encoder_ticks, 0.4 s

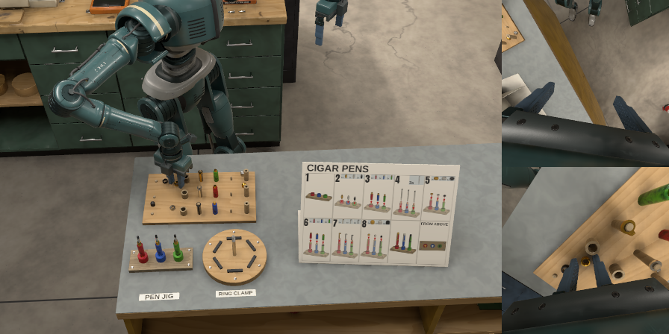R joints 74 90 -113 126 -116 60 -53, 263 -375 26, 0 0 -100, 99 12 0, 27. L joints 121 32 -102 87 -65 96 -127, 479 149 375, 0 0 -100, 0 100 0, 110. Torso joints 490. Base. Camera 1190 -1234 1441, -40 54 -74, 81 58 -1
2893,3068,761,3486,732,2727,1444,27,3419,2413,890,3034,1312,3145,608,110,490,0,0,2048

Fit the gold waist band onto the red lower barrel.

2893,3066,762,3485,734,2730,1446,11,3419,2413,890,3034,1312,3145,608,110,490,0,0,2048
